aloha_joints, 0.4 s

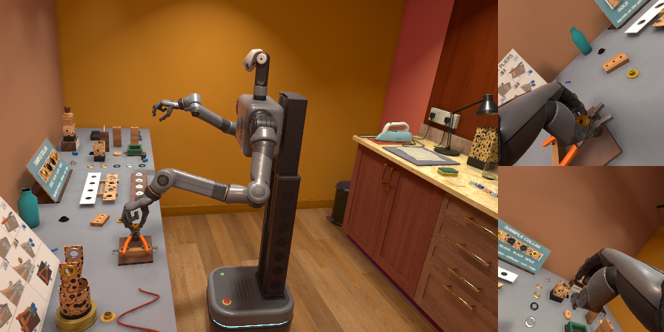R joints -13 44 13 137 16 -56 36, 528 -396 310, 57 -9 -82, 80 -14 58, 26, tips 16 25 124, 25 68 124, 6 68 124, -13 40 66. L joints 3 42 -6 105 29 -64 20, 571 393 76, 3 4 -100, -100 -4 -3, 19, tips 17 -27 123, 25 -62 124, 6 -62 125, -14 -43 56. Torso joints 686. Base. Camera 421 1690 809, -19 -92 -34, -98 17 9
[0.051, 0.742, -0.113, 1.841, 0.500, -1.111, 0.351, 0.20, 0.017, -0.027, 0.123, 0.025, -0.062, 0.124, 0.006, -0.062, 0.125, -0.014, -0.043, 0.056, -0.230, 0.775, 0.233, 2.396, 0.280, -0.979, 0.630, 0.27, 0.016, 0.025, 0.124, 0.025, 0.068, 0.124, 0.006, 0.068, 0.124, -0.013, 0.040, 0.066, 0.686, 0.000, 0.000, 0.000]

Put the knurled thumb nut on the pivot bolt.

[0.150, 0.929, -0.113, 1.688, 1.185, -1.091, -0.483, 0.05, 0.019, -0.040, 0.120, 0.025, -0.056, 0.123, 0.006, -0.056, 0.122, -0.013, -0.043, 0.056, -0.227, 0.775, 0.232, 2.394, 0.280, -0.980, 0.630, 0.27, 0.016, 0.026, 0.124, 0.026, 0.068, 0.124, 0.006, 0.068, 0.124, -0.013, 0.040, 0.066, 0.686, 0.000, 0.000, 0.000]
